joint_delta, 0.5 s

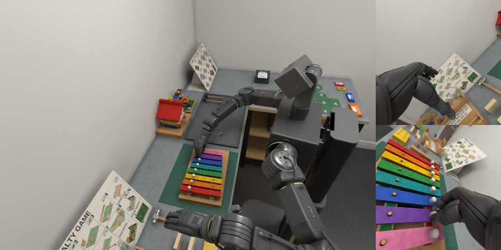R joints 67 30 -85 101 68 -50 1, 473 22 872, 0 0 -100, 35 94 0, 4, tips 13 31 105, 20 47 106, 3 48 106, -8 34 55, -18 33 50. L joints 105 128 -69 112 109 -69 -15, 280 552 1180, 35 0 -94, -94 0 -35, 81, tips 13 10 103, 18 -89 104, 3 -90 105, -11 -90 102, -24 -88 86. Torso joints 720. Base. Camera 94 803 1845, 38 -65 -66, -89 -45 -7

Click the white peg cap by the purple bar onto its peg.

R493496497490497506494499t500501499i500500500m501498498r500500500l500500500 L499498499498499501500500 B500500500
